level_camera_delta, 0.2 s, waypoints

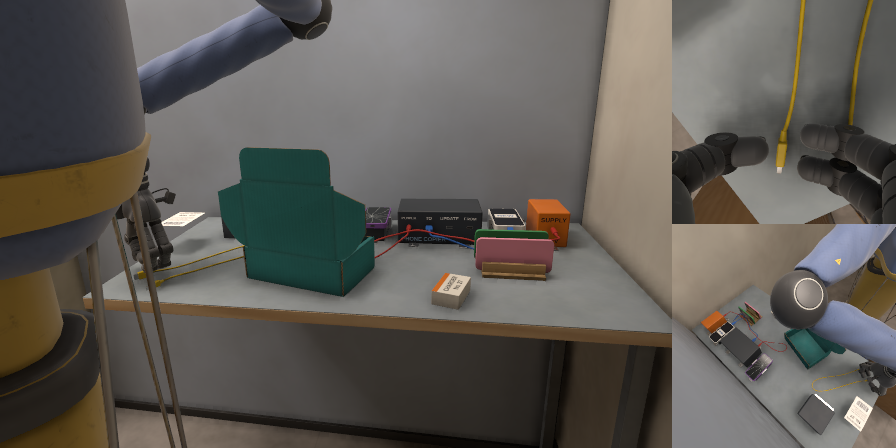R -433 377 919, 0 100 -1, 71 -1 -71, 25, tips 0 -25 159, 15 23 160, -15 23 160. Base. Camera 400, -1 31 95, 100 5 0

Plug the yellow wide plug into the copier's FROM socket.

R496499504492514491488t500505498i500496499m500496499 B500500500
